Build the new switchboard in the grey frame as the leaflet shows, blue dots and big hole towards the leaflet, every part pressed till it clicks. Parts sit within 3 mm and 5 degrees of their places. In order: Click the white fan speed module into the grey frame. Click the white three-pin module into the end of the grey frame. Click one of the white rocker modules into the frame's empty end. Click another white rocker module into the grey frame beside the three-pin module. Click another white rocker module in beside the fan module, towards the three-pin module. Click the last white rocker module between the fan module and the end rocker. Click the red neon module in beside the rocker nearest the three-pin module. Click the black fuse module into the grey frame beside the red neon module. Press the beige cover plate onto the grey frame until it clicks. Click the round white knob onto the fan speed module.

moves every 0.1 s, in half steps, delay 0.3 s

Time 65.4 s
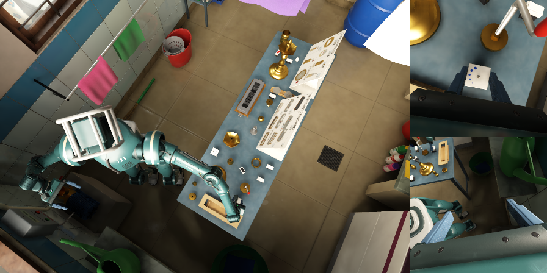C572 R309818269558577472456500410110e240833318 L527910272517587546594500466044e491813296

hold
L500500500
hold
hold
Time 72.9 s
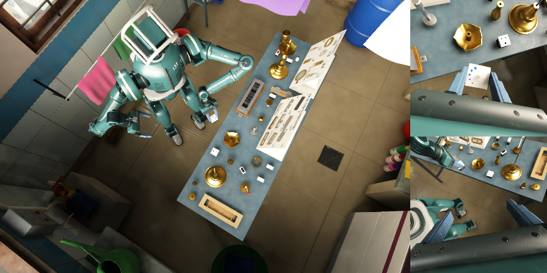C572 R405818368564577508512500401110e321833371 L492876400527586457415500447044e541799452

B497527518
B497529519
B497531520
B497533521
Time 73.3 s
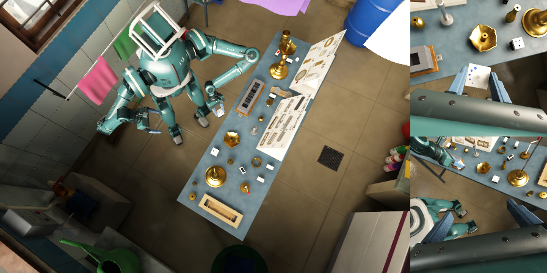C572 R420818375563577511517500401110e337833374 L505876412529586459418500443044e552799469

B496534522
B496536522
B496536523
B496537524
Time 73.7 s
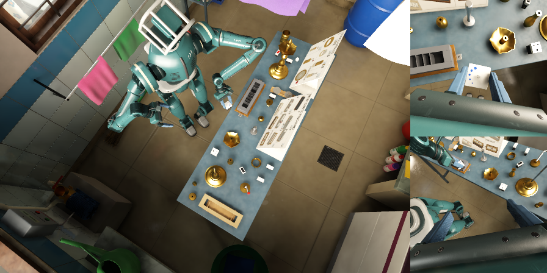C572 R436818385563577515523500403110e355833379 L519876427532586461422500438044e562799487

B496538524
B496538524
B496538524
B496539525
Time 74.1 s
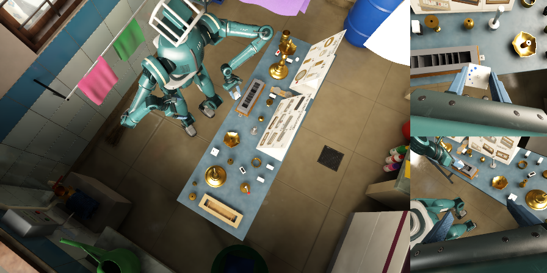C572 R452818395562577519529500404110e369833383 L532876443534586463426500433044e570799503

B496539525
B496538524
B496538524
B496537524
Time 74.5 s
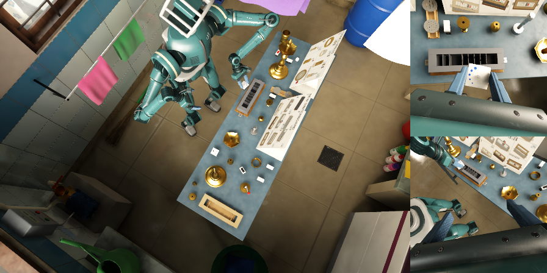C572 R473818411560577524537500407110e393833393 L549876465537586466432500427044e583799531

B496537523
B497535522
B497534522
B497533521
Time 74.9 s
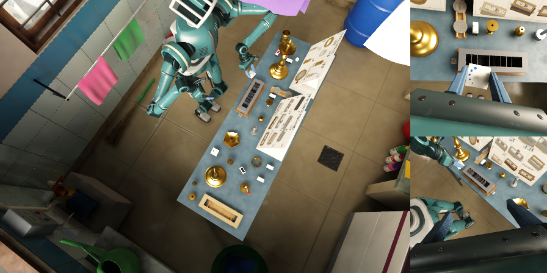C572 R488818425558577528543500410110e407833400 L560876483539586468437500423044e588799549

B497531520
B497529519
B497527517
B497525515
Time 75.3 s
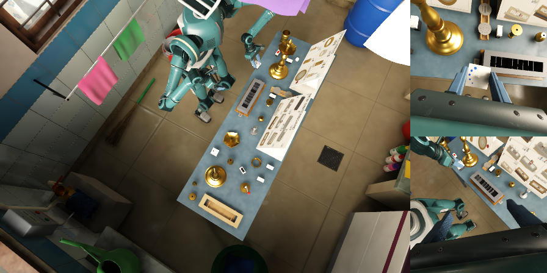C572 R502818439556577532549500413110e423833409 L570876503541586471442500418044e594799570

B498523514
B498521513
B498518512
B498516511
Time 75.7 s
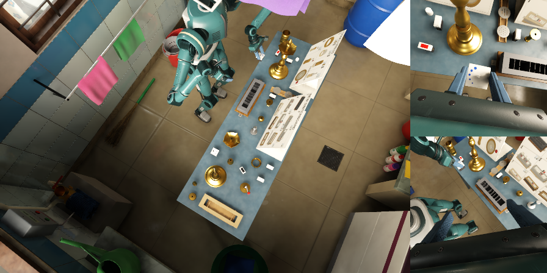C572 R513818452554577535554500416110e436833418 L577876519543586473447500415044e598799587

B499513509
B499511507
B499508505
B500505503
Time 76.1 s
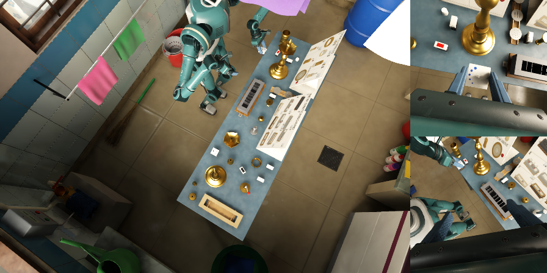C572 R520818461553577537557500418110e444833424 L581876530544586475450500413044e599799599

hold
hold
hold
hold
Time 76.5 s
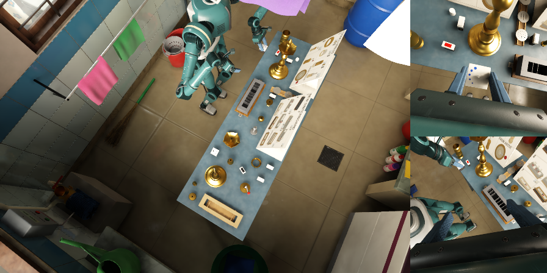C572 R523818465552577537559500419110e448833427 L583876535544586475451500413044e600799604

hold
hold
R500512466500516500460e481512513 L500468487500514500500
R496524432499536502460e457516524 L496436472500530500500
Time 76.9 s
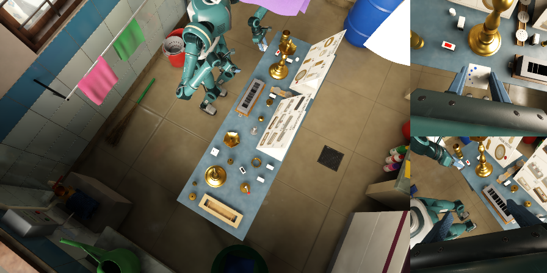C572 R523818465552577538559500419110e448833426 L583876535544586476451500413044e600799604

R492532410499548504460e442512530 L496428444500540500500
R493536395499554504464e454520534 L496432419500546500500
R494536389497556503500e473532532 L497444403500546500500
R493538389497558503500e481528528 L497454394500546500500
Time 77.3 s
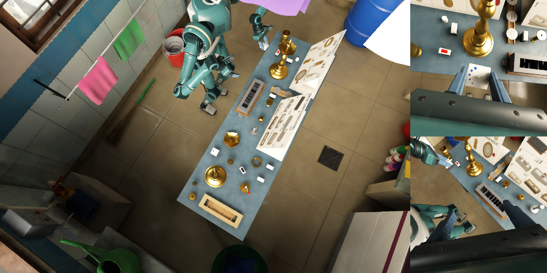C572 R522822455557577528543500410092e443835429 L583868531540586469439500421044e600794606

R491538388499558504500 L494464389498548499500
R488538390499558504500 L490474390498548499500
R488538390499558504500 L484494390498548499500e495498427
R488540391499558502500 L476518394498548499500e493512420
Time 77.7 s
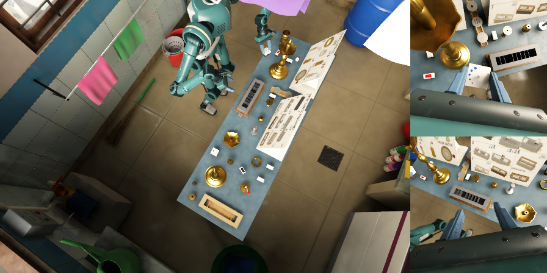C572 R521830431562579501502500400061e436841436 L582856509527587458415501448044e599783597

R485544393499558502500 L470546409500548500500
R481548398501558503500 L462570426500548500500
R477556405501558503500 L457586443498548499500
R472564408499558502500 L457596455498548499500
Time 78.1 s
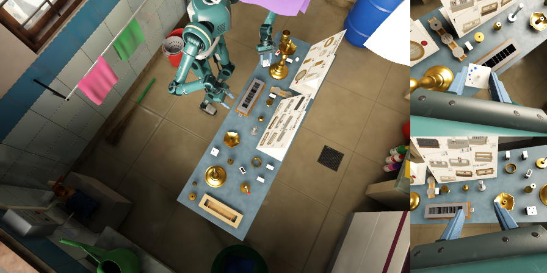C572 R518840404553580473454500411061e433843439 L577858483507587451401501487044e598785576

R468570415501558503500 L459602462500548500500
R465574424501558503500 L464604468500546500500
R463578430501558503500 L471596478500542500500
R461582436501558503500 L479580487501536498500
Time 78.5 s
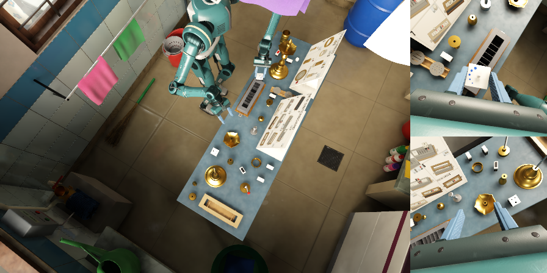C572 R513852386538582457425500434061e434844440 L569875472491586451402501519044e596796566

R461582438502558501500e515502492 L489556496501524498500
R460582439502558501500e509480478 L496532501500512500500
R460582441500558500500e514472469 L499514502500506500500
R463584444500556500500e527478468
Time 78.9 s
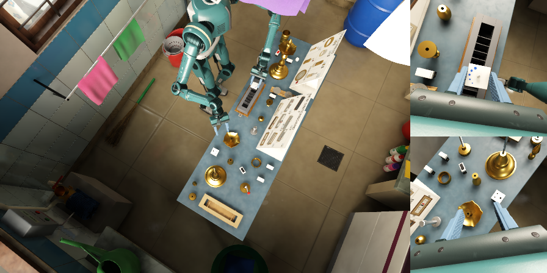C572 R505870371515583447404500473061e437847441 L563894467477587456412500547044e591813558

R465590449503558499500e543486469
R471590460503556499500e556494473
R479578473501546498500e555498479
R490560486500534500500e546500487
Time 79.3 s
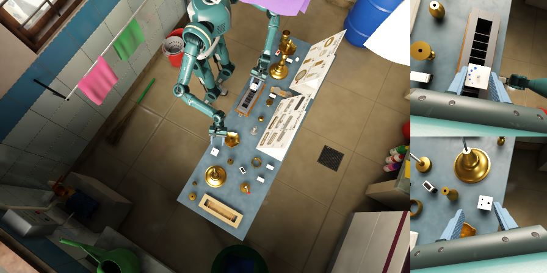C572 R496889358491584447401500516061e441843435 L563897467475587457414500550044e590817558

R495530494500518500500e527500494
Re509500499 L500500500
R502500501
hold
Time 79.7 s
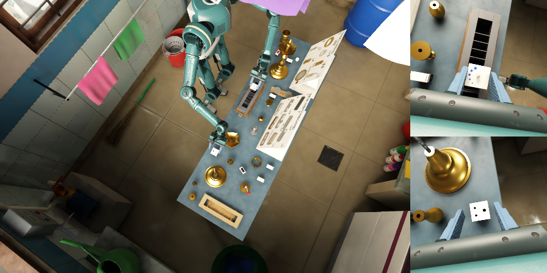C572 R492904352475585453411500546061e452842431 L563897467475587457414500550044e590817558

hold
R500500500
L501502498
L506504494
L507508492
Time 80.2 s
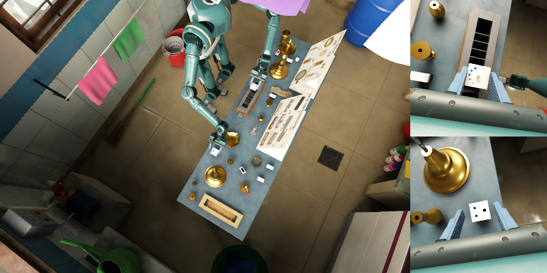C572 R492904352475585453412500547061e454842431 L563897467475587457414500550044e590817558

L501510496
L500514500
L502520501
L500526500
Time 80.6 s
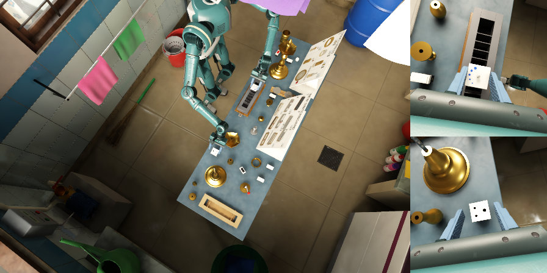C572 R492904352476585453411500547061e454842431 L564898466475587457414500550044e589818557

L500528500
L500526500
L500526500
L500524500
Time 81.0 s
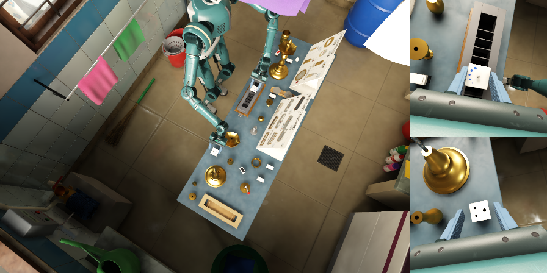C572 R492904352476585453411500547061e454842431 L564904466475587457414500550044e587822556

L500524500
L500526500
hold
L500516500
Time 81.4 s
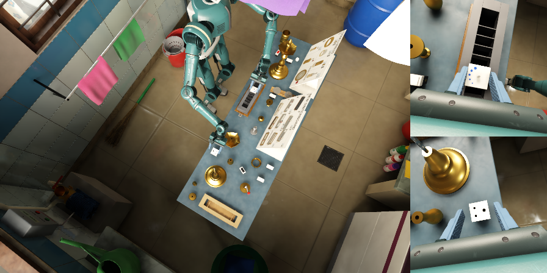C572 R492904353476585453411500547061e454842431 L564907466475586456414500550044e586825556

L500504500
L500498500
hold
hold
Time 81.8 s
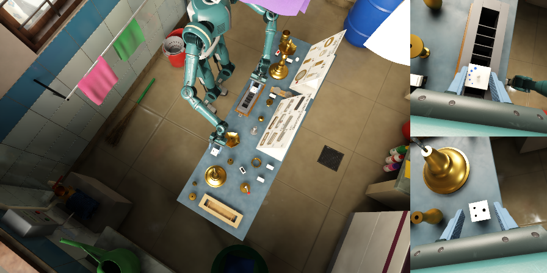C572 R492905352476585453411500547061e454843431 L564907466475586456414500550044e586825556

hold
hold
R499508497500502500500
R498516493e509496497
R499526496e511494493
